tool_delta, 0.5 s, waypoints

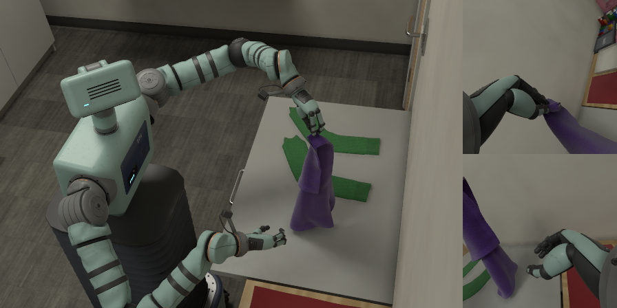R -12 1302 930, 35 53 77, 91 1 -42, 26, tips 12 20 105, 18 59 105, 3 58 105. L 115 1103 1100, 22 93 -30, -55 37 75, 0, tips 12 -32 105, 18 -41 105, 3 -40 105. Base. Camera 2320, -7 73 68, 100 10 0

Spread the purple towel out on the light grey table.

R532515527514512492499t501500499i500500500 L501498491498521554500t505468483i496523487m501510494 B500500500
